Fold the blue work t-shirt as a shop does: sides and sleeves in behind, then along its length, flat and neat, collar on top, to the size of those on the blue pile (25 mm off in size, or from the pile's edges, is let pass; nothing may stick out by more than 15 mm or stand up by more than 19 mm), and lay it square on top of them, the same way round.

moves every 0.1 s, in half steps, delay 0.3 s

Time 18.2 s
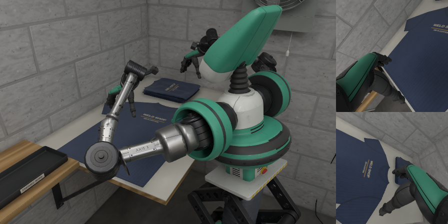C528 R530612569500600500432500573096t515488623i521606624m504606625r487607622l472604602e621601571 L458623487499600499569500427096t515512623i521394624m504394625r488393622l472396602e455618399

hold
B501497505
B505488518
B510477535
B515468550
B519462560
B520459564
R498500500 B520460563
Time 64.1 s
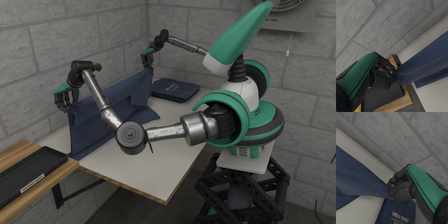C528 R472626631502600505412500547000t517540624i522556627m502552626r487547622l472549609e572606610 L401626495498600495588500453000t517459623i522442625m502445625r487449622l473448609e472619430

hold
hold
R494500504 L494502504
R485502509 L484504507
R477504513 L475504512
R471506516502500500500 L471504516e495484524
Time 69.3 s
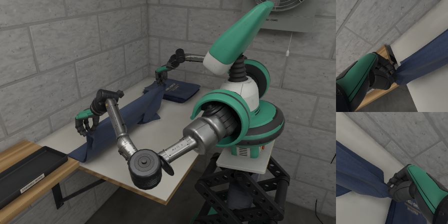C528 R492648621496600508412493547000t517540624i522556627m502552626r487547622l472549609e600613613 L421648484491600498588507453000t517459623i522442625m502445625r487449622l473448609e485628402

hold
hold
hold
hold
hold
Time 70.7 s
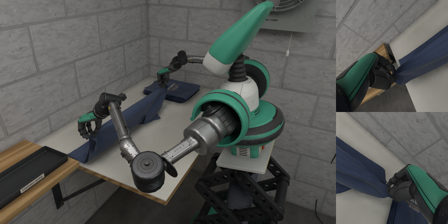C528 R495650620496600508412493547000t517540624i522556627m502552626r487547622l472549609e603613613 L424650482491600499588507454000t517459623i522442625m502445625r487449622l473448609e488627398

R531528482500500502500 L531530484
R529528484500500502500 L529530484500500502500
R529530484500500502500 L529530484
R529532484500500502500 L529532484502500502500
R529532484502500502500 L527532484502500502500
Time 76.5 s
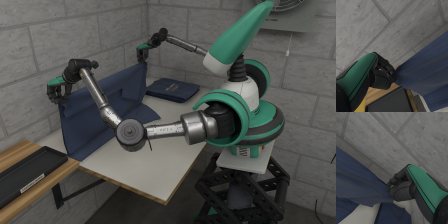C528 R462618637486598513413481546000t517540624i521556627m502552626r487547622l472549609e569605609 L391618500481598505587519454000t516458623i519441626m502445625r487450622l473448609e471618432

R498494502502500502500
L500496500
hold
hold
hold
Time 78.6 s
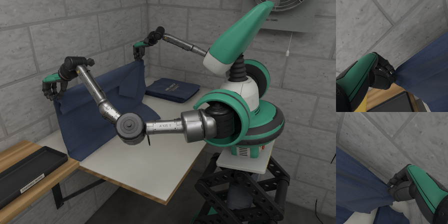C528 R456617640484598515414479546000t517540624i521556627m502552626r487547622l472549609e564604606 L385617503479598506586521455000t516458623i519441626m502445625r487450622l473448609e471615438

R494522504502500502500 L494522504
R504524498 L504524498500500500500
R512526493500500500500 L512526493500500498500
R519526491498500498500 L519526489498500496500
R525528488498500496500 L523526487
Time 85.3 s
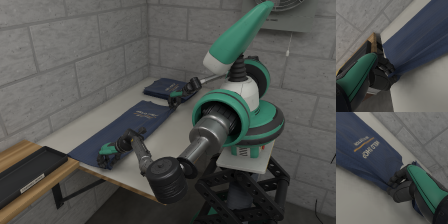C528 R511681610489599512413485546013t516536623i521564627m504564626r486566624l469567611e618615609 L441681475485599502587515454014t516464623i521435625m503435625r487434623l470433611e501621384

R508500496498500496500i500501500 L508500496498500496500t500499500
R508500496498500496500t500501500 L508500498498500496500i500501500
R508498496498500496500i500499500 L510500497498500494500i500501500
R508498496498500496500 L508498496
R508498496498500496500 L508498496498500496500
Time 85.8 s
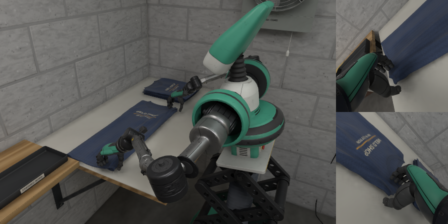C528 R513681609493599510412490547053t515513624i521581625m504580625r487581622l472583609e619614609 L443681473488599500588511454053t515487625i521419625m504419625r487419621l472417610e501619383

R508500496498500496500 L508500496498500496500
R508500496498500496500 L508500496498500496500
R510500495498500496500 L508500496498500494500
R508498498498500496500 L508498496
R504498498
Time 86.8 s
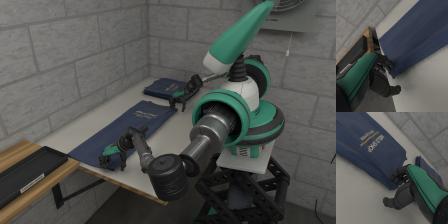C528 R516681607499600506412497547052t515513624i521580625m504580625r487581622l472583609e620613609 L447681471494600497588504453053t515487625i521420625m504419625r487419621l472417609e501617383

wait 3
R506498496 L506498498498500498500
R510498493500500498500 L512496495
R511496489498500496500 L514494493498500496500
R509496489498500496500 L514496493
R507498492 L512500495500500496500
R506504496498500498500 L508504498
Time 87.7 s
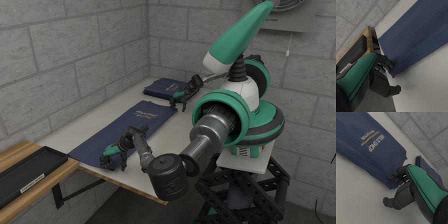C528 R517681606500600506412497547052t515513624i521580625m504580625r487581622l472583609e621613608 L448681471495600496588503453053t515487625i521420625m504419625r487419621l472417609e502617382

R504510498 L504510498
R502514498 L502514498498500500500
R502516498 L502516500
R502514500 L502514500
R500508500 L500508500
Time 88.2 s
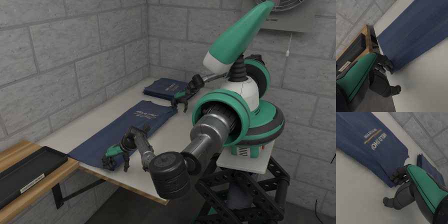C528 R519682604502600505412500547053t515513624i521580625m504580625r487581622l472583609e621612608 L451682470498600496588500453053t515487625i521420625m504419625r487419621l472417609e502615382

hold
L500500500
Rm500500501
hold
R500502500 L500502500
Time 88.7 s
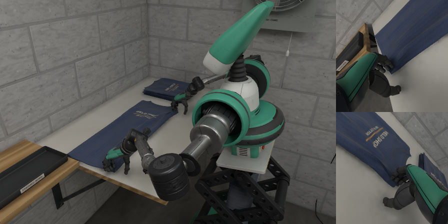C528 R520684604502600505412500547052t515513624i521580625m504580625r487581622l472583609e621613608 L451684470498600495588500453053t515487625i521420625m504419625r487419621l472417609e502616382

R500504500m501500500
R500506500 L500504500
R500506500 L500504500
hold
Rm500501500
Lm499500500
hold
Rt500498500i500503500m500504500r500503500l500503500 Lt500503500i500497500m499497500r500497500l500497500
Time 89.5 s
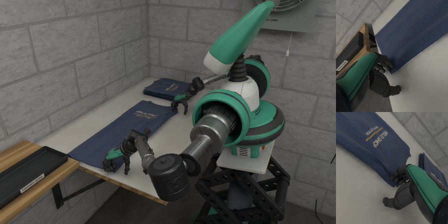C528 R519685604502600505412499547052t515513624i521580625m504580625r487581622l472583609e621613608 L451685470497600495588500453053t515487625i521420625m504419625r487419621l472417609e502617382

R500496500t500492500i500510500m500511500r500508500l501505500 L500494500t500508500i500490500m500491500r500492500l501493499
R500486500i500512500m500512500r500508500 L500484500500500498500i500489500m500489500
R498468502i500511500m500510500 L498468500502500498500i500490500m500493500
R498450500498500500500i500503500m500501500l500501500 L498454502i500498500m500499500l500499500
R498440500i500498500m500497500l500501500 L498446504502500500500i500502500
R496434502498500502500i500496500l500502500 L496444504502502500500l500499500
R490432503500500506500l500502499 L496448506502510498500i500502500l500499500
R486430503502500508500 L493448508502514498500
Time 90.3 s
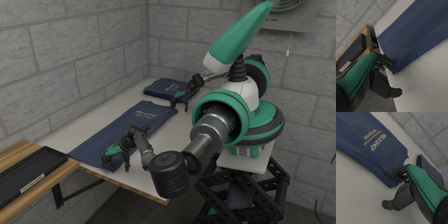C528 R519678604502600504412500547072t515505624i521593625m504592625r487589622l473588609e622612608 L451679470498600496588500453071t515495625i521408625m504410625r487411621l473410609e503614381

R482430503502500508500 L491450513502516500500
R476428505502500508500l499503499 L489452515502518500500
R468426506502500508500 L485454519502518498500
R460426506502498508500 L483456521502518498500
R454424509502498508500 L481458523502518500500
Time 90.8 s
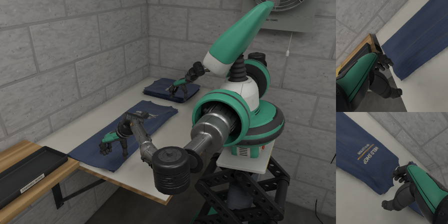C528 R516660605497600505412495547069t515505624i521589625m504589625r487589622l473588610e624609607 L449665472499600498584500445069t515495625i521411625m504411625r487411621l473409609e503610381

R452424509502500508500e451502515 L480460525502516500500
R452426509502500508500e447496513 L482464527502516498500
R452432509504500508500 L482468525500514498500
R462450506502500506500 L485476519500510500500
R476466505 L491484515500508502500
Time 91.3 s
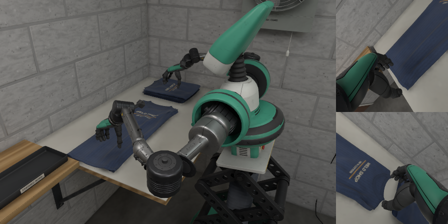C528 R505639607489599506412488546069t515505624i521589625m504589625r487589622l473588609e614610611 L445653478500600499574500432069t515495625i521411625m504411625r487411621l473409609e498617385

R490482503500500504500
hold
L500498500
R500500500
B500500499
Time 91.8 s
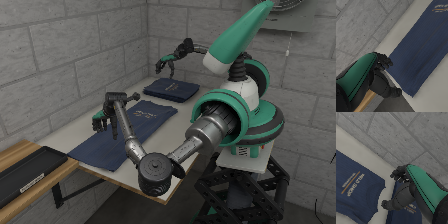C528 R497627608485599508413483546069t515505624i521589625m504589625r487589622l473588609e605610613 L441648483500600499567500426069t515495625i521411625m504411625r487411621l473409609e493623391

B500502492
B499505478
B498509462
B498512449
B498514439
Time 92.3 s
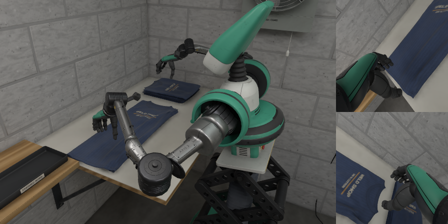C528 R498627609484598508413483547069t515505624i521589625m504589625r487589622l473588609e606610612 L441647484500600500566500425069t515495625i521411625m504411625r487411621l473409609e491624392

B497516432
L500500500 B497517429
B498516432
R500498498 B498514438
L498500500500500498500 B498512448
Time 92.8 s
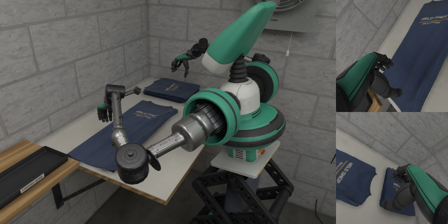C528 R522627617486598511424482563069t515505624i521589625m504589625r487589622l473588609e629610598 L442648505500600500550500414069t515495625i521411625m504411625r487411621l473409609e473624405

L500500500 B498509461
B499505477
hold
hold
hold
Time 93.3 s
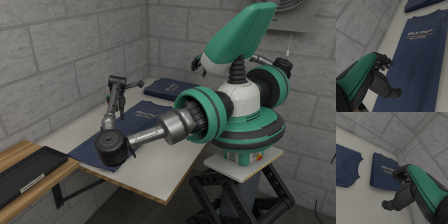C528 R548627620489598514439482577069t515505624i521589625m504589625r487589622l473588609e649610580 L446648527500600499531499405069t515495625i521411625m504411625r487411621l473409609e456624423

hold
hold
hold
R494500496498500502500
R483502491494498508500
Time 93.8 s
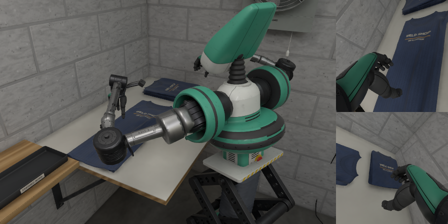C528 R550627620489598514440482578069t515505624i521589625m504589625r487589622l473588609e650610578 L447648529500600500530499405069t515495625i521411625m504411625r487411621l473409609e455623425

R471502482489498513500
R458502472481498519500
R444502461476498526500e485500509
R433500452470498530500e481498511
R424496443462498534500e475502514
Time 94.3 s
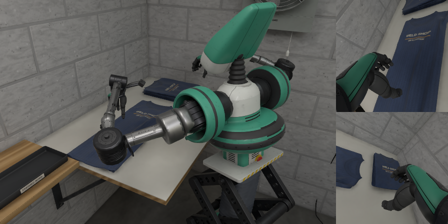C528 R546628618484598509440483579069t515505624i521589625m504589625r487589622l473588609e649610579 L447648529500600500530499405069t515495625i521411625m504411625r487411621l473409609e455623425

R418492433452498537500e475502514
R413484423444500539500e471502514
R413474415434502540500e465504516
R412468409424502541500e461506516
R412458409416504539500e457504517
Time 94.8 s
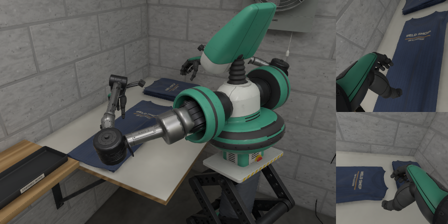C528 R526627603457588478443492582069t515505624i521589625m504589625r487589622l473588609e643611582 L447648529500600500530499405069t515495625i521411625m504411625r487411621l473409609e455624425

R416446411408506536500e453500515
R421442417398506530500e451502515
R427438426387506527500e447500513
R430440442381508521500e443500512
R433442458375508514500e440498510
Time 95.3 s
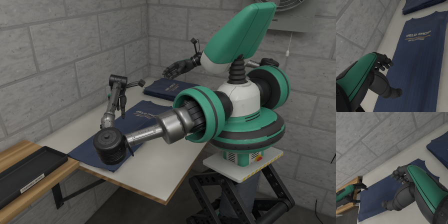C528 R501615577432534435442530576069t515505624i521589625m504589625r487589622l473589609e632611587 L447648529500600499530499405069t515495625i521411625m504411625r487411621l473409609e455623425

R436452474370508508500
R437468488366510504500
R440482502364510500500
R443500514364510496500e440490500
R447518521365512494500e438482496
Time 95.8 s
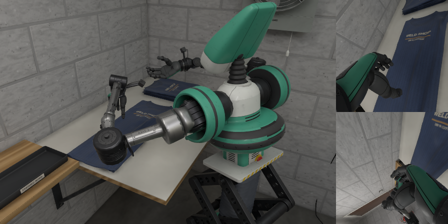C528 R482596563429449452436575515069t515505624i521589625m504589625r487589622l473589609e616611590 L447648529500600499530499405069t515495625i521411625m504411625r487411621l473409609e455623425

R454532527367516494500e441478494
R462542528370520496500e441478490
R472550528372524498500e445474487
R482552525378528501500e449468485
R491552521384532505500e455466485
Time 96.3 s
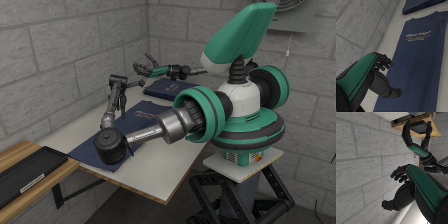C528 R467597570427444539434542438069t515505624i521589625m504589625r487589622l473589609e599608589 L447648529500600500530499405069t515495625i521411625m504411625r487411621l473409609e455624425

R501550516390538509500e461464484
R511548511398542510500e463462482
R520544507407546514500e463460478
R528538502415552515500e467460478
R534534500425554517500e471462478
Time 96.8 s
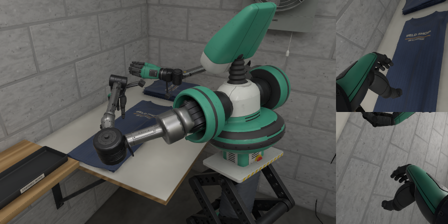C528 R463614578445517582418468452069t515505624i521589625m504589625r487589622l473589609e586601585 L447648529500600499530499405069t515495625i521411625m504411625r487411621l473409609e455624425

R538532496433556518500e473464478
R542524495443556518500e474462476
R546524493453556515500e477466477
R546514491463556516500e478466475 Le500498500
R548514491469554514500e481472477
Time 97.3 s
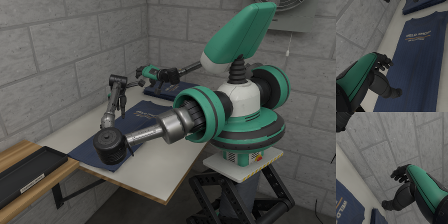C528 R471627578473570566421445527069t515505624i521589625m504589625r487589622l473589609e578591580 L447647529500600500530500405069t515495625i521411625m504411625r487411621l473409609e455623425

R548508491477552513500e483472477
R546504491483548511500e485476479
R542500491489542509500e485478479
R538498492493538508500e487480481
R534496492494534508500e489486485
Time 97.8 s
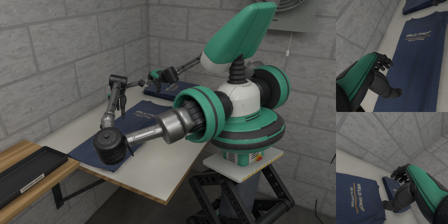C528 R484633575489588547456453577069t515505624i521589625m504589625r487589622l473589609e574582574 L447648529500600500530499405069t515495625i521411625m504411625r487411621l473409609e455623425

R530496492496528506500e491488487
R522496495498522504500e493492490
R516496497500516502500e496492492
R512498497500510500500e498494494
R506498498500504500500
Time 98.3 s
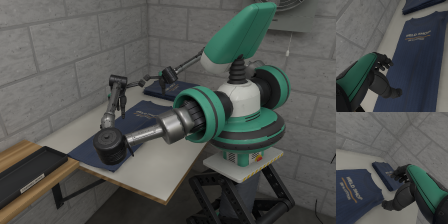C528 R494633572496591542489458590069t515505624i521589625m504589625r487589622l473589609e571578570 L447648529500600500530499405069t515495625i521411625m504411625r487411621l473409609e455623425

hold
hold
hold
R498502496498502500500 L494500506500504500500
R496508492496504500500e491492489 L489502515500508500500
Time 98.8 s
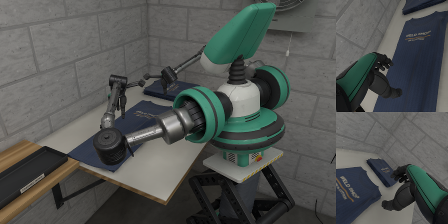C528 R497633572498591542497458591069t515505624i521589625m504589625r487589622l473589609e570577569 L447648529500600500530500405069t515495625i521411625m504411625r487411621l473409609e455624425

R489514487494506502500e485492483 L480504525500514500500
R485518481490508503500e479502483 L470506536500520500500
R480528473488510503500 L465510544500524498500
R478530471486512505500e470536494 L463512550502528498500
R478534471486512505500e472550502 L465516548502530500500
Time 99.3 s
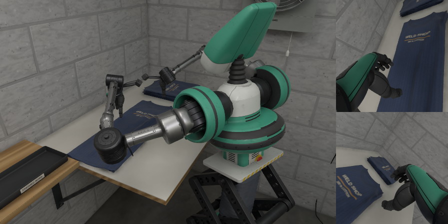C528 R495635569499592539500461592069t515505624i521589625m504589625r487589622l473589609e568576566 L444648533501600499522499402069t515495625i521411625m504411625r487411621l473409609e455626429

R478536471486512505500e470558500 L467518546502530500500e502510532
R478538469486512505500e470560496 L471520544500528500500e502510564
R478540469486512505500e472562494 L471522544500528500500
R478542471486512505500e473558490 L476524542500530500500
R478542473486512505500e475550485 L480526537500530500500
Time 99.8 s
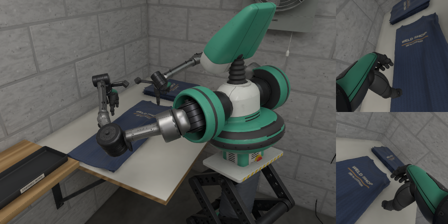C528 R489644561499596527512473596069t515505624i521589625m504589625r487589622l473589609e560586565 L434652546502600500495500400069t515495625i521411625m504411625r487411621l473409609e453631445

R478542471486512505500e477540481 L484526533502526500500
R478544471488512505500e479532477 L488528529502520500500
R480546471490512505500 L490532529500514502500
R480550471490510505500 L492536529500512502500
R480552471490510505500 L496544528500512502500
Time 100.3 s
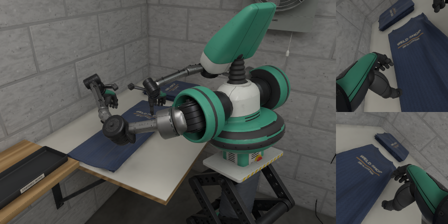C528 R483656553498599514524487596069t515505624i521589625m504589625r487589622l473589609e553600561 L428660556504600499469500405069t515495625i521411625m504411625r487411621l473409609e455633463

R478552473490510507500 L498544526500510502500
R480548475492510506500e486546475 L499542522500508502500
R485542479494508504500e489544477 L501538518500508500500
R489530485496506502500 L503528512500506500500
R493520490496504502500 L502518508500504502500
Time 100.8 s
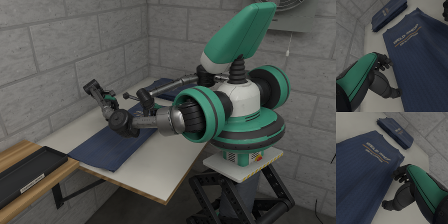C528 R477670545495600506535497594069t515505624i521589625m504589625r487589622l473589609e548610554 L427671563503600498459500409069t515495625i521411625m504411625r487411621l473409609e458632475

R498508496 L502508504
hold
hold
hold
R500504500 L500504498
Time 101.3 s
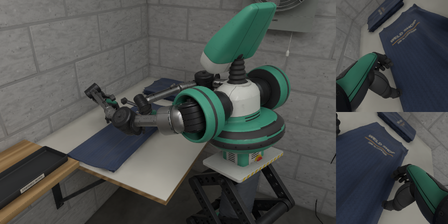C528 R475676542494600502539500592069t515505624i521589625m504589625r487589622l473589609e546617550 L427676566503600498455500411069t515495625i521411625m504411625r487411621l473409609e461632480

R500510500 L502508498502500498500
R500514498502500500500 L502512500
R498514498 L502516500
R498516500e500520494 L504516498
R500516500e502524496 L504516498
R502514500 L502514498502500500500
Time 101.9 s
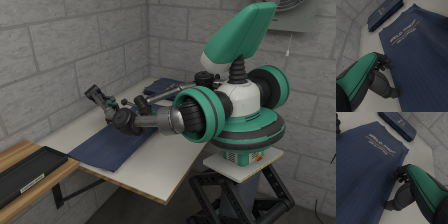C528 R475678542494600503539500592069t515505624i521589625m504589625r487589622l473589609e546618549 L427678566504600499455501411069t515495625i521411625m504411625r487411621l473409609e461633480

R500510500 L502512498
R500506500502500500500
hold
hold
hold
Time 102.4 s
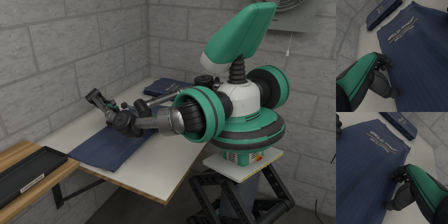C528 R475682542494600503539499592069t515505624i521589625m504589625r487589622l473589609e546622548 L428682565504600500455501411069t515495625i521411625m504411625r487411621l473409609e461635479

hold
hold
L502498502
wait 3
R500504500 L500504500
R500508500 L500508500
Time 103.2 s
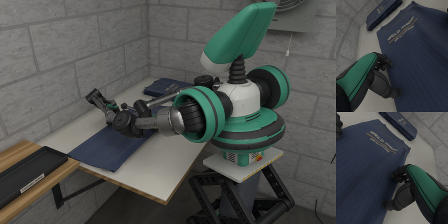C528 R475682542494600504539499592069t515505624i521589625m504589625r487589622l473589609e546622548 L428682566504600500455502411069t515495625i521411625m504411625r487411621l473409609e461635479

R500510500 L500510500
R500510500 L500508500
Re502512500
L500502498
hold
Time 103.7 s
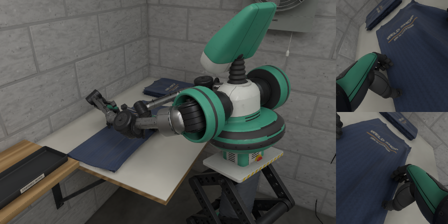C528 R475684542494600504539499592069t515505624i521589625m504589625r487589622l473589609e546623548 L428684566504600500455502411069t515495625i521411625m504411625r487411621l473409609e462636479

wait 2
R500502500
L500502500
R502502498t500500501m499500501
hold
R500502500
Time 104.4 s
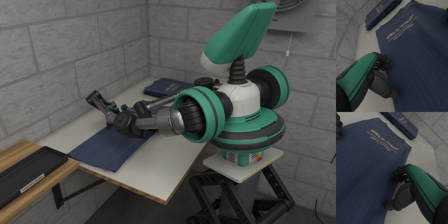C528 R475685542494600504539499592069t515505624i521589625m504589625r487589622l473589609e546624547 L428685566504600500455502411069t515495625i521411625m504411625r487411621l473409609e462636479

Lm501501500
Rt500502500i500498500m500499499r500496500l500498500
Rt500507500i500495500m501498499r500494500l500497500
Rt500513499i500492500m501496499l499498500 L500502500
Rt500513499r500497500l499500499
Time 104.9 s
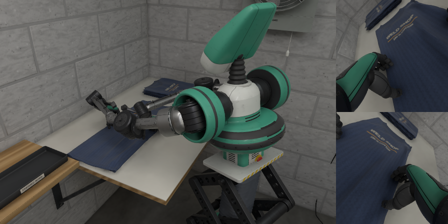C528 R475685542494600504539499592069t515505625i521589625m503589626r487589622l473588609e546624547 L428685566504600500455502411069t515495625i521411625m504411625r487411621l473409609e462636479

Rt500508499i500495500m500495500r500496500l499499498
Rt500504500i500496500m500494500r500493500l499496498 Lt501500499
Ri500496500m500494500r500492500l499495498
Rt500501500m500495500r500494500l499496499
Ri500498500m500496500r500495500l500497500 Lm499501500
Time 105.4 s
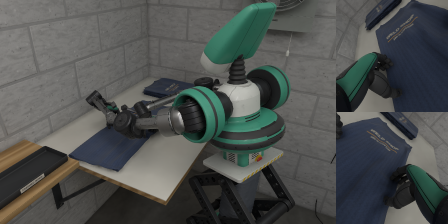C528 R475685542494600504539499592051t515516624i521580625m504584625r487582622l473581611e546624547 L428685566504600500455502411069t515495625i521411625m504411625r487411621l473409609e462636479

Rl500497500 L500502500
Ri500499500 Lt500500501
R500504500m500498500r500498500l500498500 L500504500
Ri500499500
hold
Rl500499500
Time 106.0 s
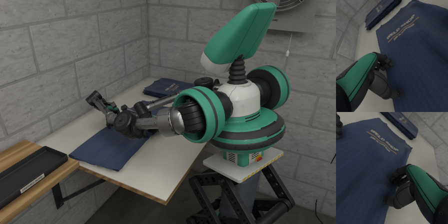C528 R475685542494600504539499592046t515516624i521576625m504578625r487572622l472574609e546624547 L428685566504600500455502411069t515495624i521411625m504411625r487411621l473409609e462636479

Rm500498500
Lm501500501
Rr500499500
R500506500i500499500 Lt501500500
hold
L500504500
Rl500499500
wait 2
R502506502t500504500i500498500m500498500 L500504502t500495500i500504500m500504500r500505500l500504501
R502506504t501517497i500491498m500494499 L502504504t500490500i500510500m500510500r500510500l500510501
R502506506t502532492i500484496m500490498 L502504504t500488500i500512500m500512500r500512500l500512500
R502506506t504541485i499479494m500487497r500498500l500498500 L502504504t500488500i500512500m500512500r500512500l500510499
R502504506t503529489i499484496m500489498r500496500l500496500 L502504504t500489500i500505500m500506500r500505500l500503499
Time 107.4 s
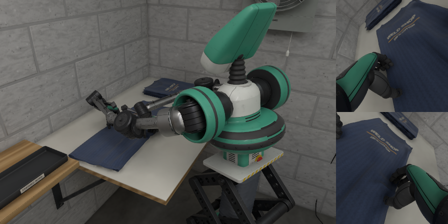C528 R475685542494600504539499592043t516517624i521574625m504576625r487570622l472572609e546624548 L428685566504600500455502411066t515494624i521413625m504413626r487414621l473412609e462636480

R502502504t501512496i500489498m500492499r500493500l500494500 L502504506t500496500i500505500m500506500r500505500l500504500
R502502504t500503500i500491499m500496500r500493500l500494500 Lt500497500i500503500
R502502504t499499502i500493500m500497501r500493500l500494500 L502504504t500501500i500501500m500501500r500503500l500504500
R502502504t499496502i500496500l501495500 L502504506t501484497i500508498m500504498r500505500l500506500
R502502506t499496502r500496500l501496500 L502504506t502471492i500515496m500508497r500505500
